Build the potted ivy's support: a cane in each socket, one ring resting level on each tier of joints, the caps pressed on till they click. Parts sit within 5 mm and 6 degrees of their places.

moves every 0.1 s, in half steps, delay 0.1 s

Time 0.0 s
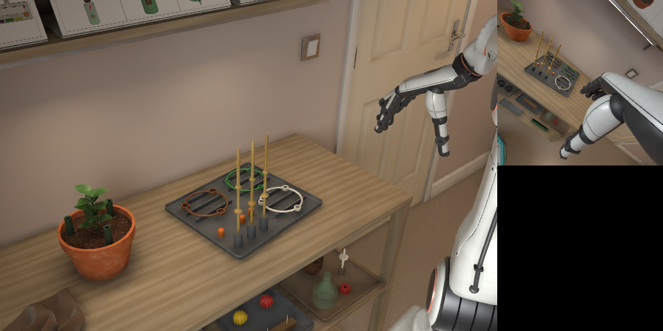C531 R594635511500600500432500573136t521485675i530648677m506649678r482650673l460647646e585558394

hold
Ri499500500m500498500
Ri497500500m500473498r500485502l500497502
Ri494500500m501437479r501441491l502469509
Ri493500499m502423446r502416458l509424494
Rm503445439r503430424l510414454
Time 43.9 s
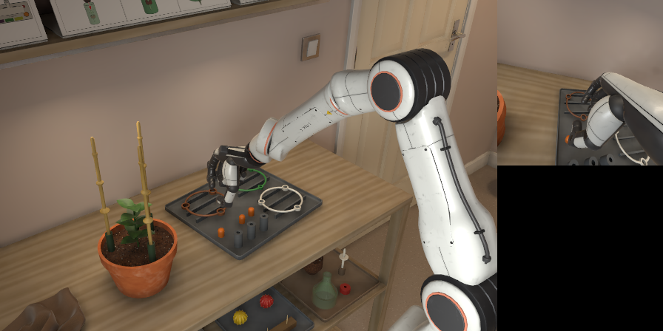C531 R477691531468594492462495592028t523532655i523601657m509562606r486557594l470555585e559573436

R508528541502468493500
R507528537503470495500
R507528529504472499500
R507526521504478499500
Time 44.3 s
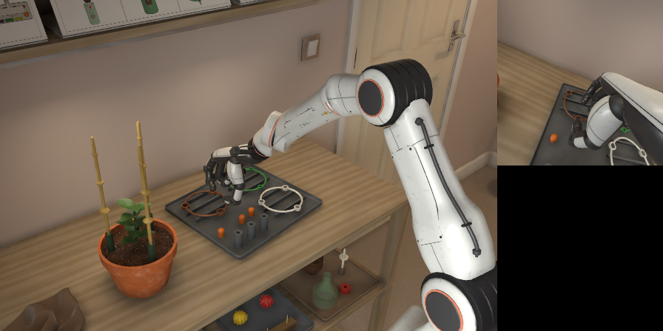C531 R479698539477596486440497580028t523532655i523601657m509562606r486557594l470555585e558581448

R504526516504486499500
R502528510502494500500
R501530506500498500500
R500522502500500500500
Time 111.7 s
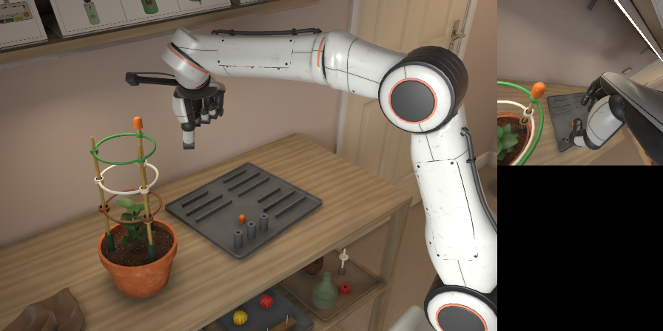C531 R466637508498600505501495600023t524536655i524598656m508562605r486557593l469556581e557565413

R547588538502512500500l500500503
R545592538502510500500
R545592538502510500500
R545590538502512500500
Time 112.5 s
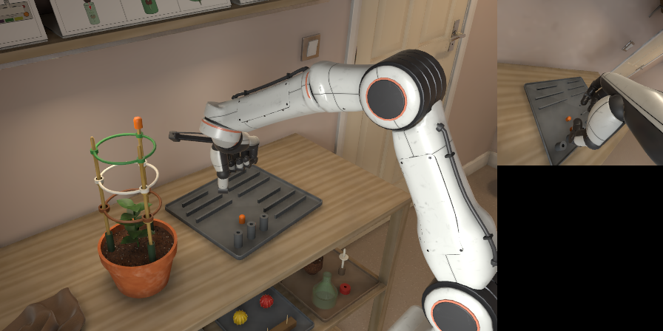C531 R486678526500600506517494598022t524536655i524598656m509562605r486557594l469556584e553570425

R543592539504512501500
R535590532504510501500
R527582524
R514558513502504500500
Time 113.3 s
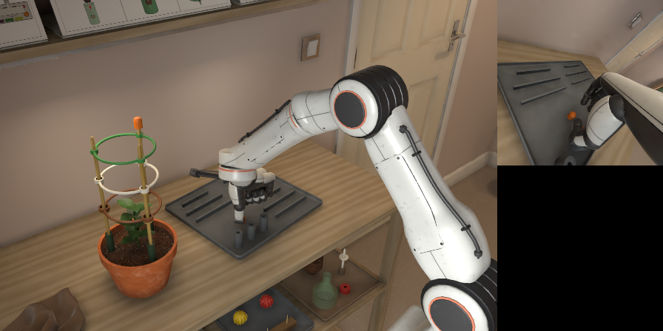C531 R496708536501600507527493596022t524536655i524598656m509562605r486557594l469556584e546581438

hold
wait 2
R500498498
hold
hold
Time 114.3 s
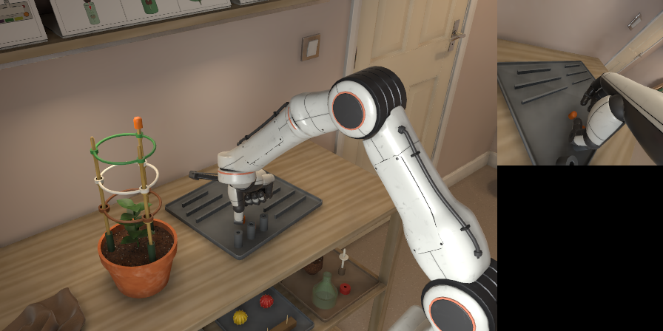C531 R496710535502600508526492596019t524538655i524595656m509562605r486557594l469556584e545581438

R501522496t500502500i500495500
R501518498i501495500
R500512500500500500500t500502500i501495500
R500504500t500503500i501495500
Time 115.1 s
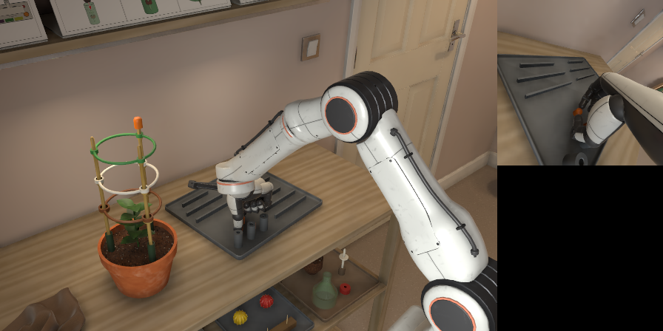C531 R495715535502600508527492596007t525545655i525584657m509562605r486557594l469556584e543584440

Rt500504500i501494500
R502496500t499500500i500499500
R502480500t500502499i500497498m500500499r500500499
R501458498t501506497i501494496m500500496r500500496l501500496
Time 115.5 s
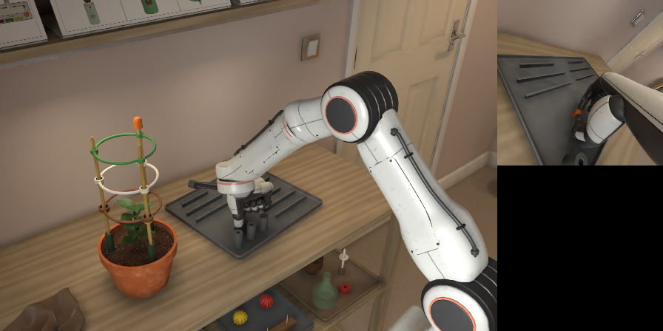C531 R495714535502600508527492596003t524547655i526581658m509562605r486557594l469556584e543584440

R496434491500496500500t501509496i501492495m500500495l501501496
R487418483500492500500m500500495r500500496
R478408470500486500500t501509496i501492496m500500496r500500496l501501496
R469406458498480499500m500500496r500500496
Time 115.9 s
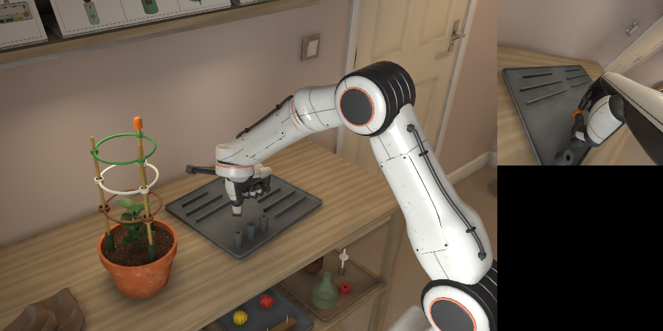C531 R493699532501600509522491597001t524548654i526580656m509562600r486557589l470557580e547578435

R464406453498478499500m500500496r500501496l501501497
R463406452498478499500m500500496r500501496l500501497
R465406451496476499500m500500496r500501496l500501497
R463406452496476499500m500500496r499501496l500501497
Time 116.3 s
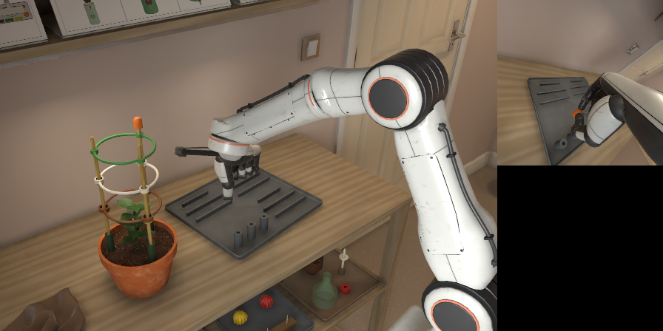C531 R485679522501600509506491599001t524549654i526580656m509562594r486558584l470558576e554569423

R461402452496476501500m500501496r499501497l500501497
R463404452496476501500
R464404453496476501500m500502498r500502498
R463406452496476499500
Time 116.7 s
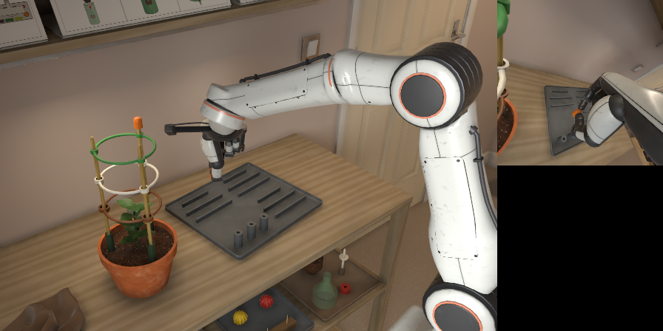C531 R477659511500600507488493599001t524549654i526580656m509563590r486559580l469559573e561564414

R463406452498476499500
R461406452498478500500
R459406452496478501500
R457408453496476499500
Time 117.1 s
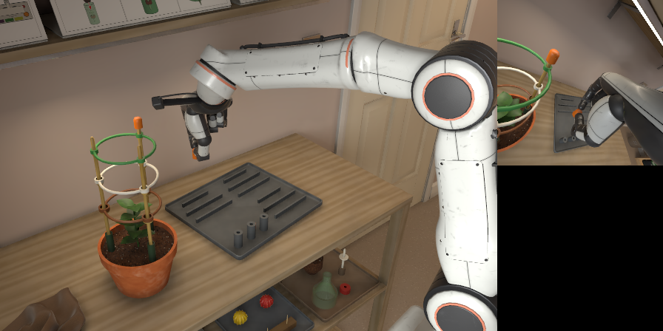C531 R468638501499600506471494596002t524549654i526580656m509564589r486560580l469559572e566561408

R451410454496474501500
R443414454496474501500
R437424456496474501500
R425428457498472500500
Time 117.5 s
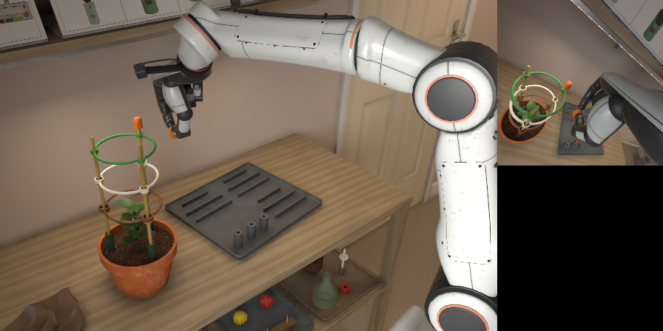C531 R457620491499600504454496589002t524549654i526580656m509564589r486560580l469559572e566561406

R414442462498472500500
R405460468496474501500
R397478476496476501500
R398490480496478501500
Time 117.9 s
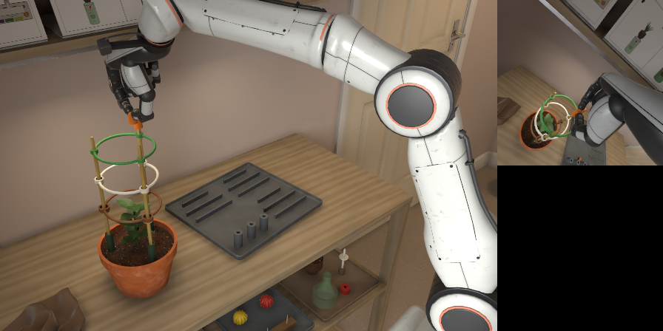C531 R437608483499600503437497577002t524549654i526580656m509564589r486560580l469559572e554565411

R409502484499480502500
R433512488499486504500
R464520495499492504500
R487524499
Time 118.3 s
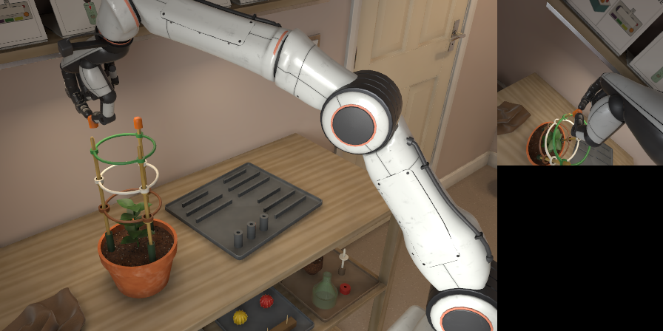C531 R419610479499600502427498569002t524549654i526580656m509564589r486560580l469559572e538575417

R500516500
hold
R502498501
hold
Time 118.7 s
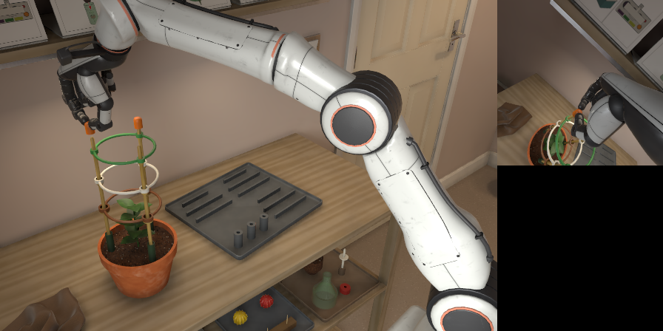C531 R418613479498600501427498568002t524549654i526580656m509564589r486560580l469559572e538575417

hold
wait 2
R506498500
hold
hold
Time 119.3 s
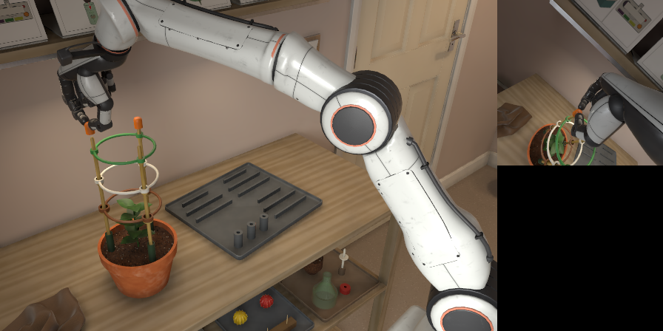C531 R418613479498600501427498568002t524549654i526580656m509564589r486560580l469559572e538575417

hold
R504500499503500503500t502511496i502490495r499501500
R505502497508500508500t503515493i503485492
R505502497t503516493
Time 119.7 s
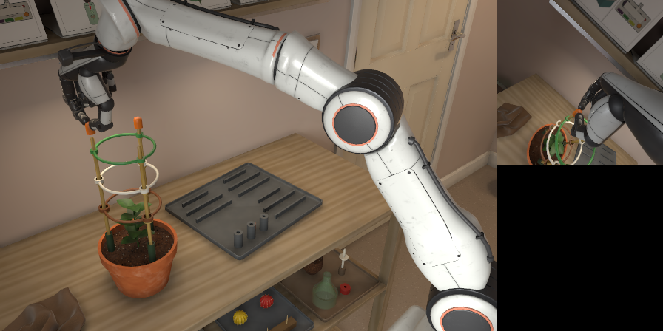C531 R418613480497600502427496568002t524549654i526580656m509564589r486560580l469559572e539574416

R505504497t503517493i503484492
R504510499i503484491
R504512499
R504512499
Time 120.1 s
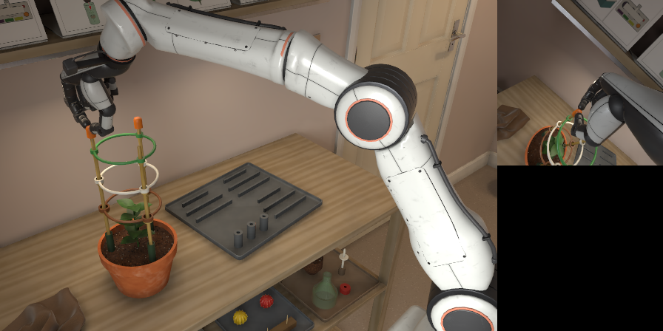C531 R419615479495600505427493568002t525549655i526580657m509564589r485561580l469559572e542572414

R504514499
R504518499
R504522499500498502500
R506526499
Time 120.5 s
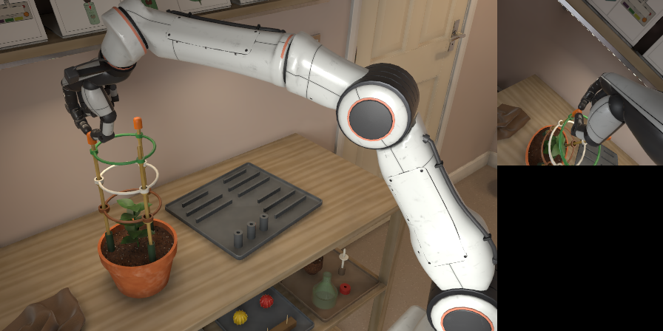C531 R418618479494600505427492568002t525549655i526580657m509564589r485561580l469559572e543571414

R504532501
hold
hold
R502518500
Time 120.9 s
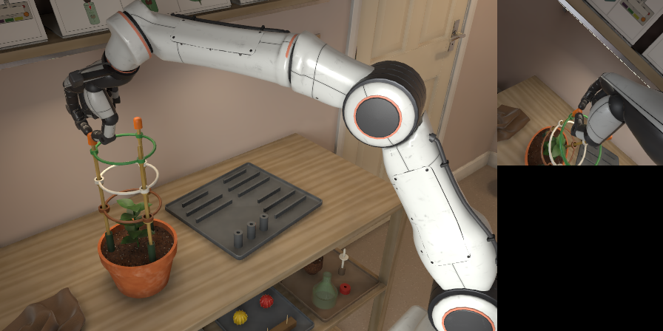C531 R419619479493600506427491567002t525549654i526581656m509564589r485561580l469559572e544570413

R502508500
R500498500
R502490500
R504488499
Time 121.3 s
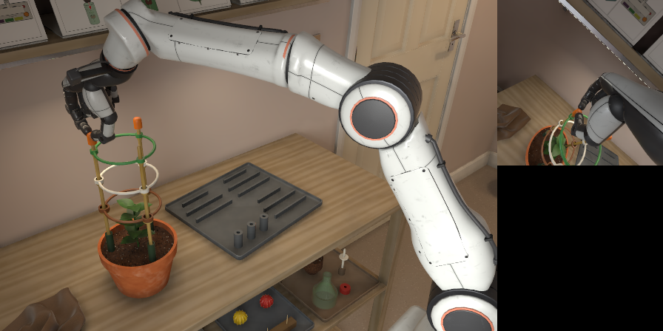C531 R418618479494600505427492567001t525550655i526580657m509564589r485561580l469559572e543571414

hold
hold
hold
R502500501t501512494i502487493
Rt500504498i501495498
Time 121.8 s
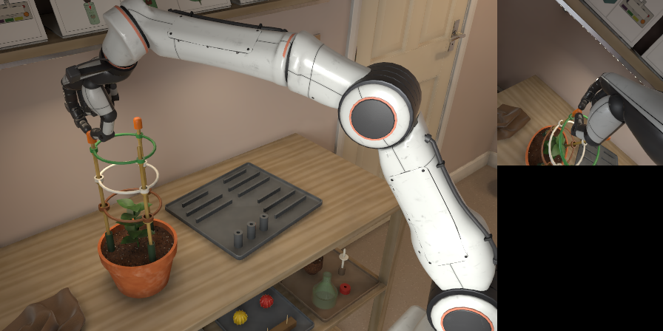C531 R419617479494600505427492567001t525550655i526580657m509564589r485561580l469559572e543571414

R504494501t500499500i500501500
R506486500
R513468503t501498500i500503500
R524456506500502500500t500496500i499505500m500499502r500499502l500499502
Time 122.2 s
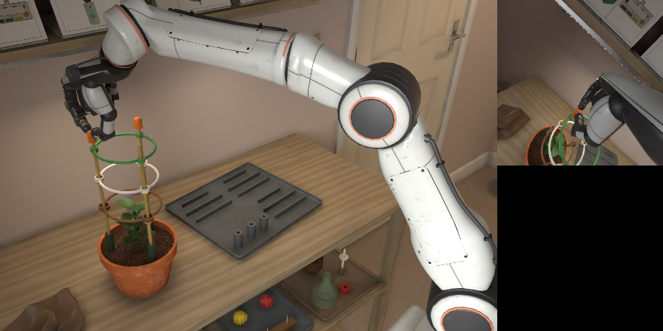C531 R419616479494600505427492567003t524548655i526581657m509564589r485561580l469559572e543571414

R551460516t500491500i499510499m500499508r500498506
R580474523t499487500i498514499m500499508r500498505l501497507
R598488531500502498500t499491500m500500509r500498509l501498504
R605500533m500499508l501497505
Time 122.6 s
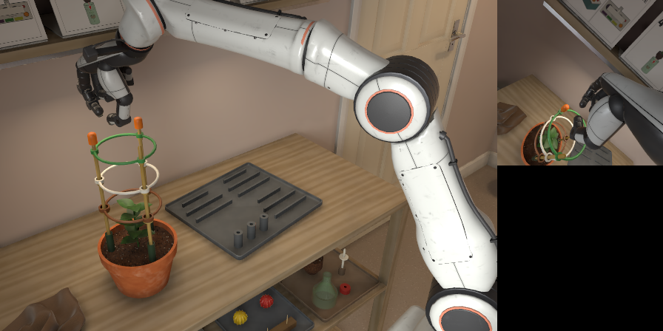C531 R429609482494600505427492568016t524540655i525591656m509563596r486559585l469557575e551567413

R601518532498502499500m500499507r500499506l501498504
R599532533
R597542531500502498500r500500503l501500503
R594548530500504498500m500500501
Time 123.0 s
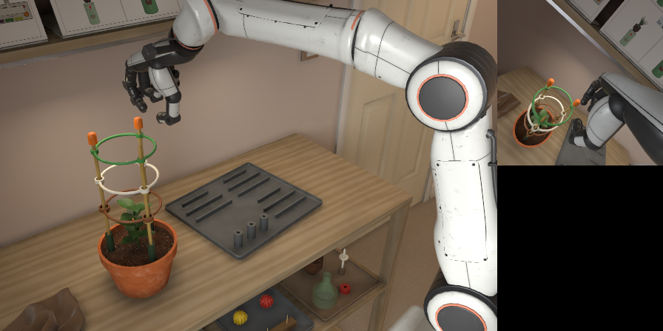C531 R451613489494600505428492569023t524535655i524597656m509562604r486557592l470554582e566561408

R594554530
R590558531500502498500l500501502
R588562530500502498500
R584566531500504498500
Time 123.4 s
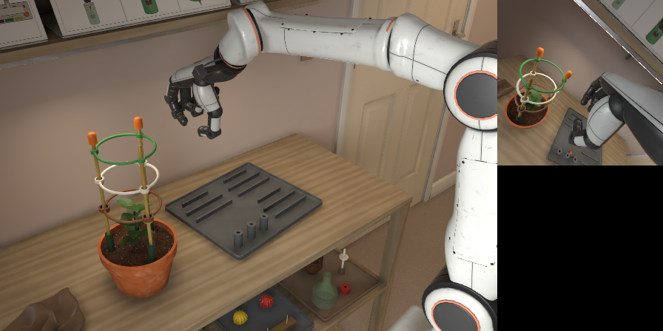C531 R470625496494600505429493570023t524535655i524597656m509562605r486557594l470555584e576559403

R576568532
R570574534500502498500
R564580533500502498500
R559586537500504498500
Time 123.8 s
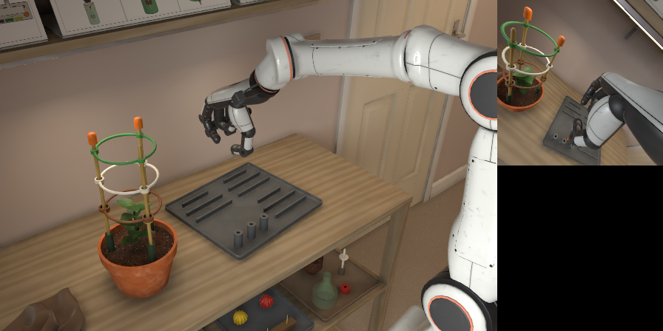C531 R487640503494600504430493571023t524535655i524597656m509562605r486557594l470555585e580558401

R551590539
R541590539500502498500
R532594537
R524600539501504498500
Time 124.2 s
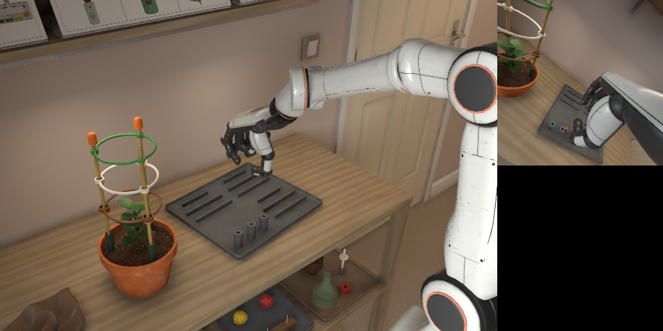C531 R498660512495600503431495573023t524535655i524597656m509562605r486557594l470555585e578559407

R516600539502504500500
R510598539
R510600539502502500500
R507598537502504500500
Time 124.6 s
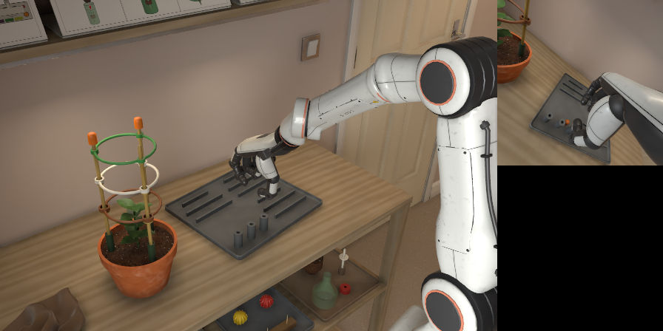C531 R502682520496600502432496574023t524535655i524597656m509562605r486557594l470555585e571563421

R506590532
R503578522
R501558512
R500532506
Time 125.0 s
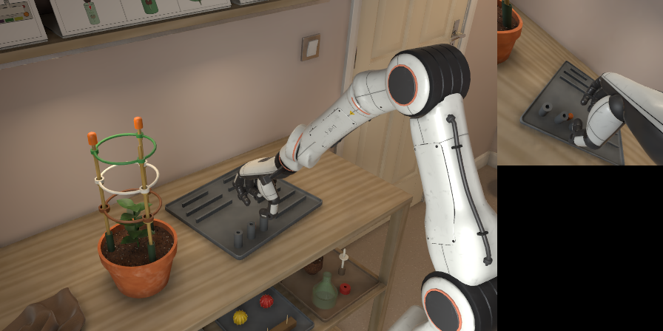C531 R504703527497600502434496575023t524535655i524597656m509562605r486557594l470555585e565571436

R499512502
hold
R498496499
hold
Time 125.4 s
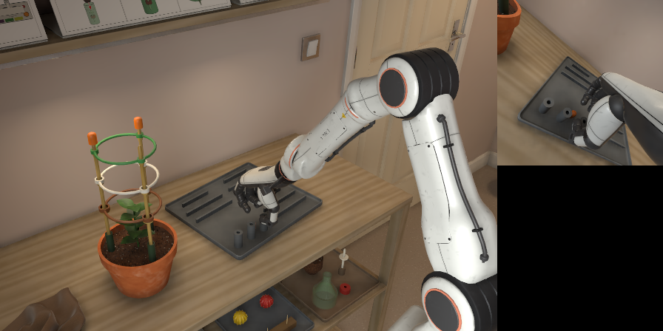C531 R503708528496600503434495575023t524535655i524597656m509562605r486557594l470555585e564573439

hold
hold
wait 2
R500498498
hold
